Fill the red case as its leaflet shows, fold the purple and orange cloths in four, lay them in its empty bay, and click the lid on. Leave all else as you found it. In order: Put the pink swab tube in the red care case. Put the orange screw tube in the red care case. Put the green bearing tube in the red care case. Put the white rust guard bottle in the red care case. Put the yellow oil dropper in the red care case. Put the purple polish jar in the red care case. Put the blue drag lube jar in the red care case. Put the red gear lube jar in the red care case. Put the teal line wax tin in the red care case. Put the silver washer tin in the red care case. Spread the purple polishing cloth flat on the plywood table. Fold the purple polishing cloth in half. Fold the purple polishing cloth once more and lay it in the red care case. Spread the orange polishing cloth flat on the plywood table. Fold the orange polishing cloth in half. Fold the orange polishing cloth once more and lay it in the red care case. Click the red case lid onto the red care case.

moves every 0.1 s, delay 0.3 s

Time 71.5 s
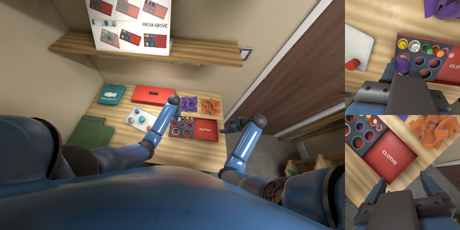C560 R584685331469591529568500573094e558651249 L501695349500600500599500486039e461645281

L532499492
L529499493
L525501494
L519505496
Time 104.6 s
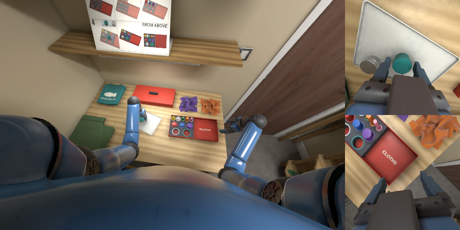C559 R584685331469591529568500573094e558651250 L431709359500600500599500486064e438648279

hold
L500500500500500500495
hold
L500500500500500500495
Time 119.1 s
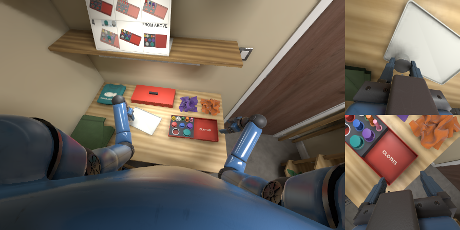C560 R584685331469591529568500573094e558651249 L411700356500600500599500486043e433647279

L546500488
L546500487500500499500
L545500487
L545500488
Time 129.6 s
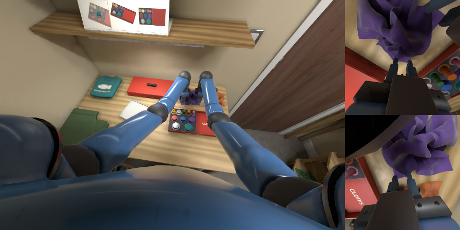C560 R545682385500600500507500600026e546618305 L512682385500600500534500406026e475615315

R500503500 L500502500
R500505500 L500504500
R500506500 L500506500
R500507500500499500500 L501507499
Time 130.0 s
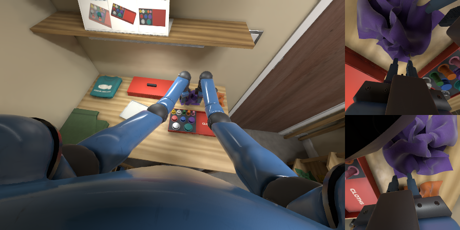C560 R545683385500600500507500600026e547618305 L512683385500600500534500406026e475615315

R499507499 L501507499
R499507499 L500507500
R500507500 L500507500
R500505500 L500506500
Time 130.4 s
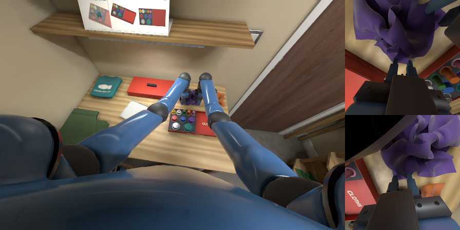C559 R545686385500600500506500600026e546618306 L512686385500600500534500406026e476614316

R500504500500499500500 L500504500501500499500
R500504499 L500503500
R500503500 L500503500
R500503499 L500502500
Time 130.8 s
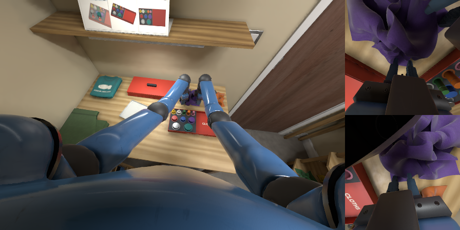C560 R545688385500600500506500600026e546617306 L512688385500600500534500406026e476614316

hold
hold
R500501499
R500499499
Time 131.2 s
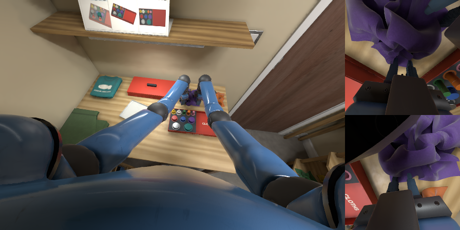C559 R545689386500600500505500600026e547617307 L512689386501600501534500406026e476614316

R500497499
R499494498500501500500
R499495495500502500500
R499498493500502500500
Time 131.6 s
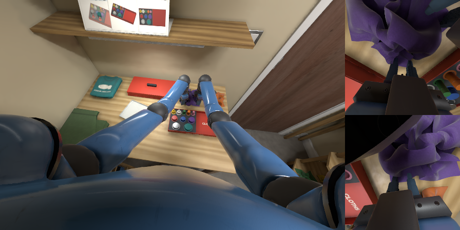C559 R545688385500600500505500600026e546618306 L512689386501600501534500406026e476614316

R499502494500502500500
R499503496
R500505497
R500505499
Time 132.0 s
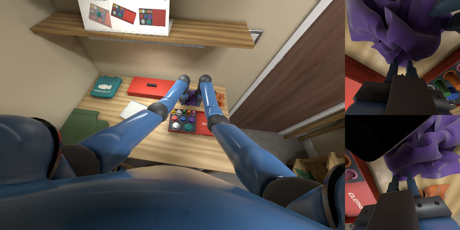C559 R544687383500600500508500600026e546621303 L512689386501600501534500406026e476614316

R500503500
R500502500
R500503500
hold
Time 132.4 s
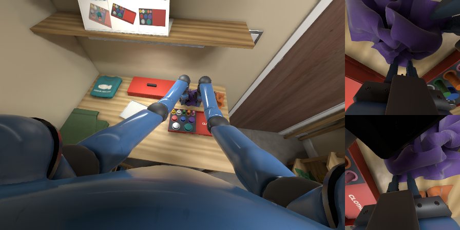C559 R544689382500600500509500600026e546622303 L512689386501600501534500406026e476614316

hold
R500502500500500500494 L500502500499500500495
hold
hold
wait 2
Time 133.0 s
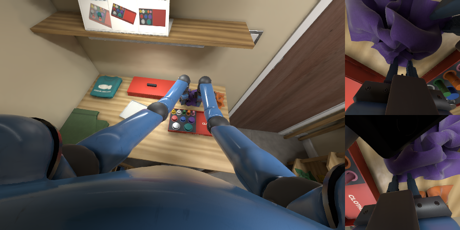C559 R544689382500600500509500600026e546622303 L512689386501600500534500406026e476613317

L500501500500500500497
hold
hold
R500503500499500500494 L500502500500500500496
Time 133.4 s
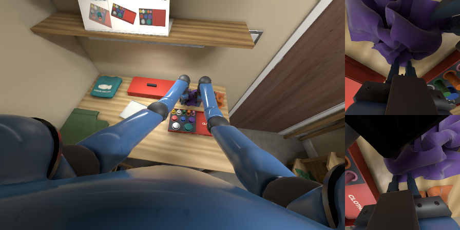C559 R544689382500600501509499600020e546622303 L512689386501600500534500406018e476613317

hold
hold
hold
R500503499500500500495 L500501500500500500495
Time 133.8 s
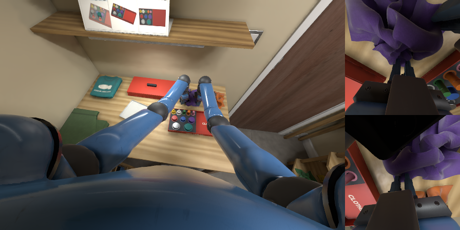C559 R544689383500600500509500600015e546622303 L513689386501600501534500406015e476614317

hold
R500503499499500500497 L500502500499500500497
hold
L500501500500500500495
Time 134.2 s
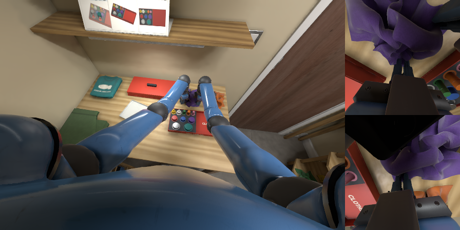C559 R544689383500600501509499600010e546622303 L512689386501600501534500406009e476614316

hold
hold
hold
hold
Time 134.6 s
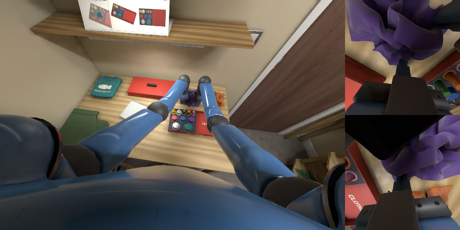C559 R544689383500600500509500600004e546621303 L513689386501600500534500406000e476613316

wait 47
L501502498
L502501496
L502501493
L503501492
L503498492
L502496493500500500510
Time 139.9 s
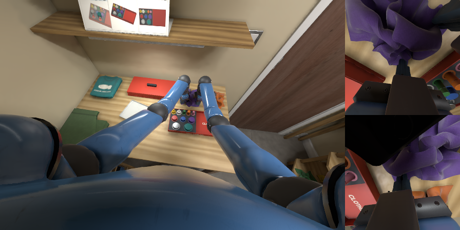C559 R544689383500600500509500600004e546621303 L513689385501600500534500406000e476616315

L501493498
L500492502500500500527
L498494506
L497497507500500500527
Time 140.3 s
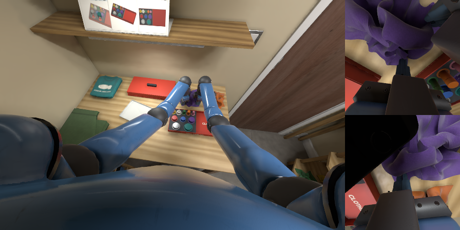C559 R544689383500600500509500600004e546621303 L514688381501600501534500406000e475619312

L498499506
L499499505500500500506
L499499504
L499500503
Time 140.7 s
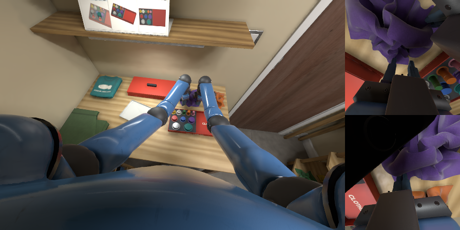C559 R544689383500600500509500600004e546621303 L513686384501600501534500406040e475617314

hold
hold
hold
hold
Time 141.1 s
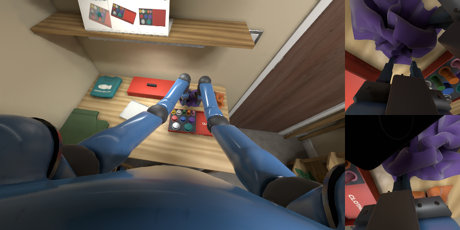C559 R544689383500600500509500600004e546621303 L513685385501600501534500406046e475616315

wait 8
L501501501
L501503501
L501504501
L501505501
L501505501
L501505501
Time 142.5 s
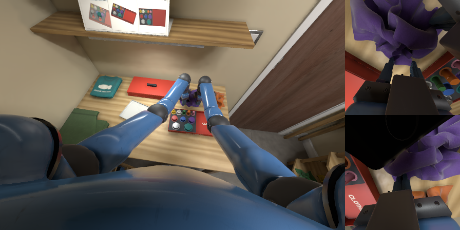C559 R544689383500600500509500600004e546621303 L513686385501600501534500406046e476615315

L500504500
L500503501
L500503501
L501502501
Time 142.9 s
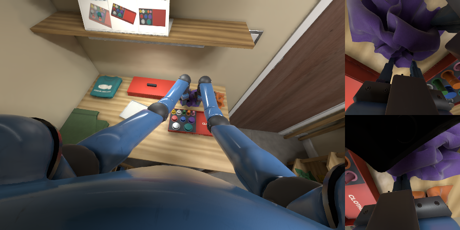C559 R544689383500600500509500600004e546621303 L513688386501600500534500406046e476613316

hold
hold
hold
L500502500499500500494
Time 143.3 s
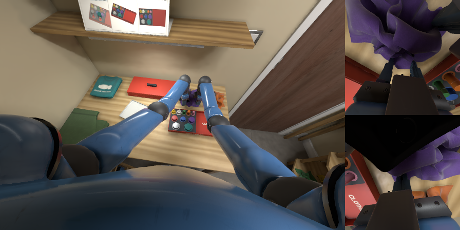C559 R544689383500600500509500600004e546621303 L514689386501600501534500406046e477612317

hold
hold
hold
hold
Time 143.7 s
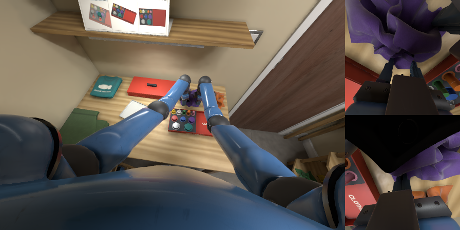C559 R544689383500600500509500600004e546621303 L514689386501600500534500406046e477611318

hold
L500502499500500500494
hold
hold
hold
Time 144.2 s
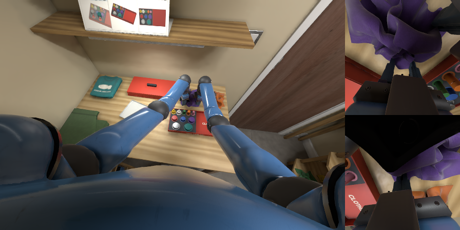C559 R544689383500600500509500600004e546621303 L514689386501600500534500406035e477612317

L500502499500500500495
hold
L499502499499500501497
hold
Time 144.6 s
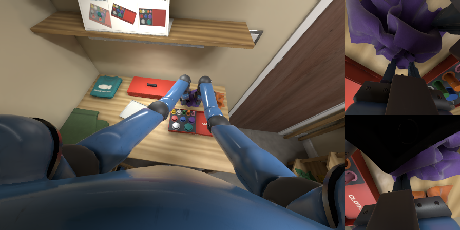C559 R544689383500600500509500600004e546621303 L514689386501600501534501406030e477613317

L500502500500500500496
hold
hold
hold
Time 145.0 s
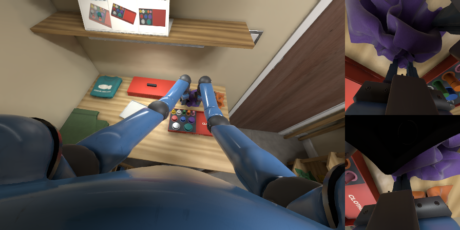C559 R544689383500600500509500600004e546621303 L514689386500600501534500406023e477612317

L500502499499500500494
hold
hold
hold
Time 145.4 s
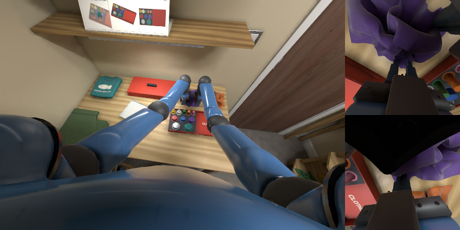C559 R544689383500600500509500600004e546621303 L514689386501600500534500406018e477612317

L499502500500500500494
hold
L500502499
hold
L500502499499500501496
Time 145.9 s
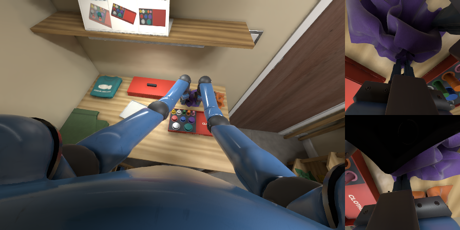C559 R544689383500600500509500600004e546621303 L514689386501600501534500406012e477612317

hold
L500502500500500500500
hold
hold
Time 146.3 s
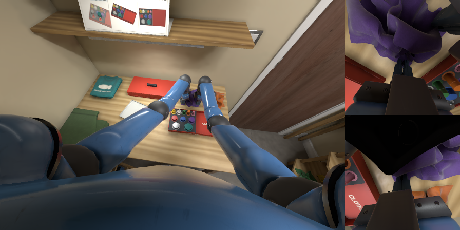C559 R544689383500600500509500600004e546621303 L514689386500600500534500406007e477611318

hold
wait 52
R501498499501500500500 L499497500500502500500
R502493498 L498492500501503501500
R502485498502500499495 L497485499503505501495
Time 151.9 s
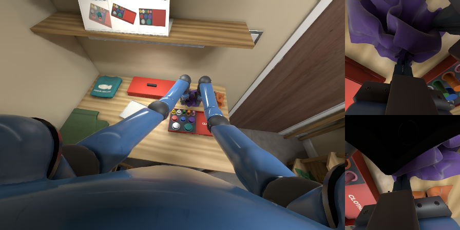C559 R544689383500600500509500600004e546621303 L514689386501600500534500406007e477612317

R503478498504501499500 L497479498504507501500
R504475495507501500500 L494475497506510502500
R506474494509501499500 L493473497509512502500
R506475494510502499500 L492475496510513502500
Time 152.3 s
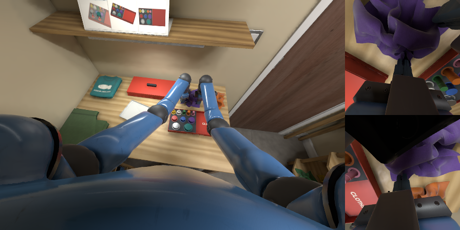C560 R545683381501600504509496600003e546625299 L513683385500600504527504404006e475618312

R504483496507501499500 L494484497507509501500
R502494498 L497494499502504501500
R500500500500500500500
R500501501
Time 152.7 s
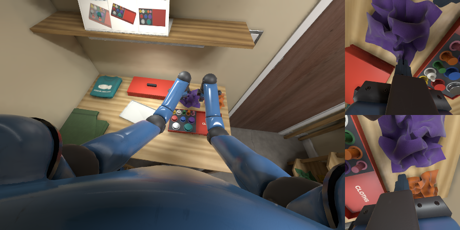C559 R547673379502599517511483598000e547633292 L510673384499599517511517402003e472627306

hold
hold
L500499499
R500501500499501500510
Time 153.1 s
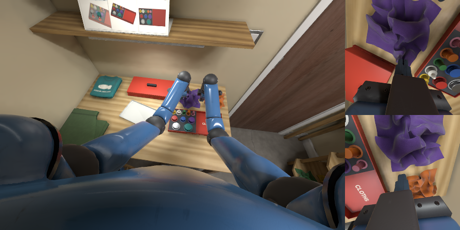C560 R547673379502599517511483598000e547633291 L509673384499599516510516402003e472627305

R499504501498502500500
R498508502496504501527
R497512503494506501500
R498515503493507501534
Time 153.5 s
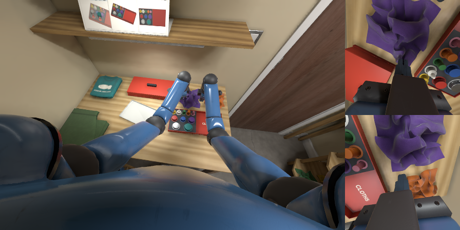C559 R547674380502599515512485598000e547632292 L510673384499599516510517402003e472627306

R497515503492507501500
R498515502493506502511
R498514502496505501500
R499513501
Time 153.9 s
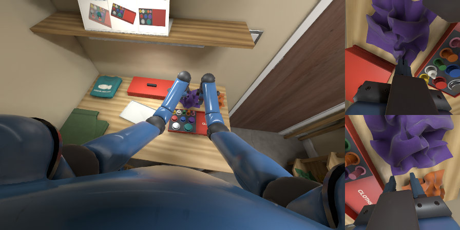C560 R546680381501600504522496597045e547626298 L510673384499599516510517402003e472627305

R499510500500501500500
R500509499
R500508500
R500506500
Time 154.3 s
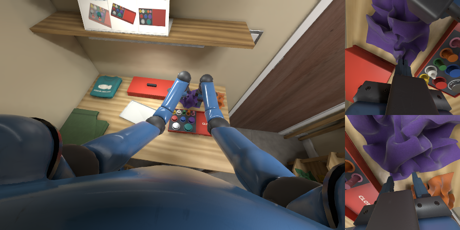C560 R546686381500600500527500596051e547623301 L509673384499599516510516402003e472627305

R500505500
hold
R500501499
hold
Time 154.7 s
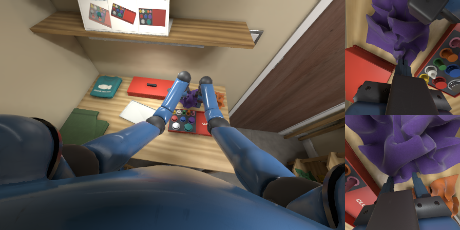C560 R546689381500600500527499596051e547623301 L510673384499599516510516402003e472627305

hold
R500501500499500500497
hold
hold
R500501499501500500497
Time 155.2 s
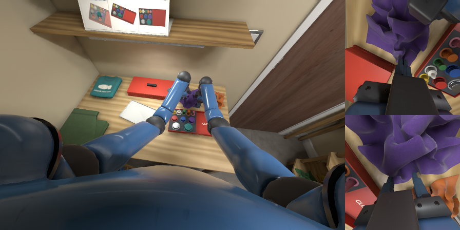C559 R546689382500600500527500596051e547623302 L510673384499599516510517402003e472627306

hold
R500501499500500500497
hold
R500501500500500500497
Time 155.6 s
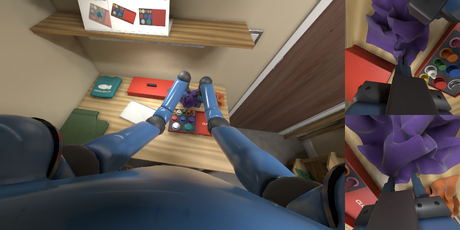C559 R546689381500600501527499596046e547623301 L510673384499599516510516402003e472627306

hold
R500501500500500500497
hold
R500501500500500500497
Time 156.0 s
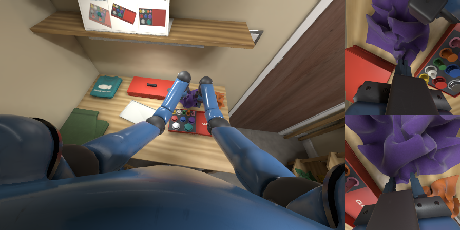C559 R546689381500600500527500596041e547623302 L510673384499599516510517402003e472627306

hold
R500501500500500500497
hold
R500501500500500500497
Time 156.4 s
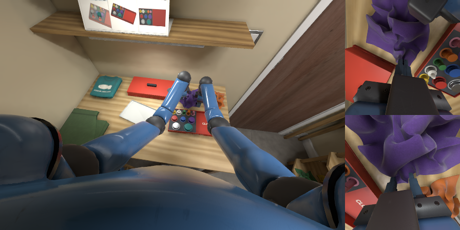C559 R546689382500600500527500596035e547623302 L510673384499599516510517402003e472627306

hold
R500501499500500500497
hold
R500501500500500500497
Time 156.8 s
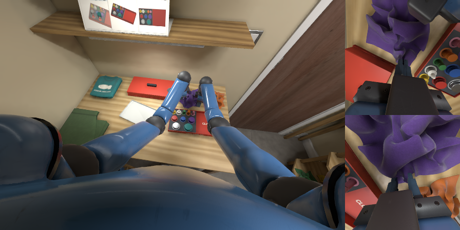C559 R546689382500600500527500596029e547623302 L510673384499599516510517402003e472627306

hold
R500501500500500500497
hold
R500501500500500500497
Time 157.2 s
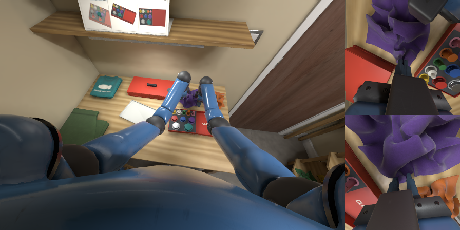C559 R546689382500600500527500596023e547623302 L510673384499599516510517402003e472627306

hold
R500501499500500500497
hold
R500501499500500500497
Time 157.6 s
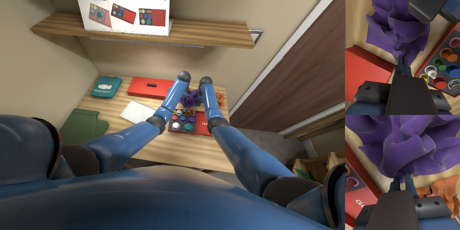C559 R546689382500600500527500596018e547623302 L510673384499599516510517402003e472627306

hold
R500501499500500500497
hold
R500501500499500500497
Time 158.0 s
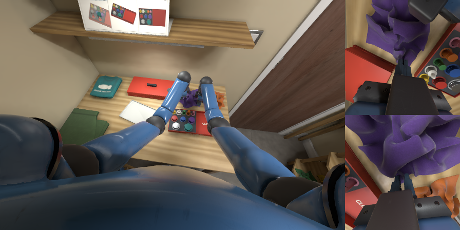C559 R546689381500600501527499596013e547623301 L510673384499599516510516402003e472627305

hold
R500501499500500500497
hold
R500502500500499500497
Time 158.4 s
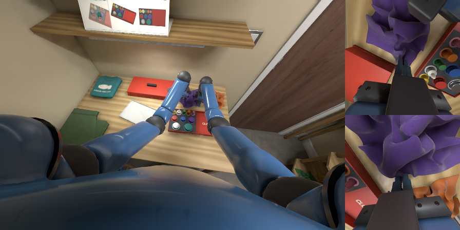C559 R546689382500600500527500596009e547623302 L510673384499599516510517402003e472627306

R500501500
hold
R500501500500501500507
hold
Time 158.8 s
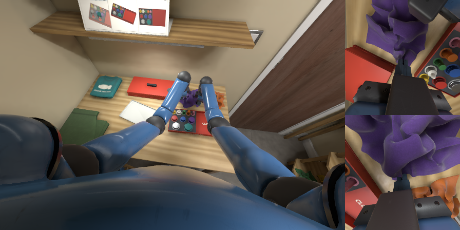C559 R546689382500600500526500596002e547623302 L510673384499599516510517402003e472627306

hold
R500501499500500499490
hold
hold
